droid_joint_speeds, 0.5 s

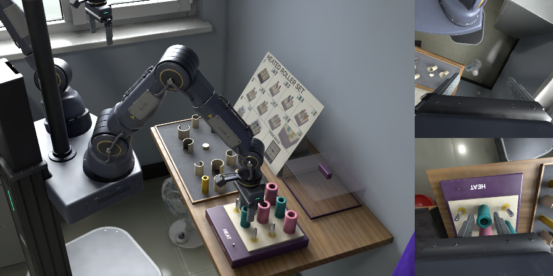R joints 42 23 -14 102 -9 39 -29, 298 -537 101, 1 0 -100, 31 95 0, 44. L joints -32 -15 -16 111 -23 90 19, 282 256 370, 0 0 -100, 0 100 0, 110. Torso joints 531. Base. Camera -458 -1268 1161, 51 62 -60, 78 -62 2

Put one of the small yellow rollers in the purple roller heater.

[-0.33, -0.19, 0.00, 0.06, -0.15, 0.22, 0.38, 0.63, 0.00, 0.00, 0.00, 0.00, 0.00, 0.00, 0.00, 0.00, 0.000, 0.000, 0.000, 0.000]
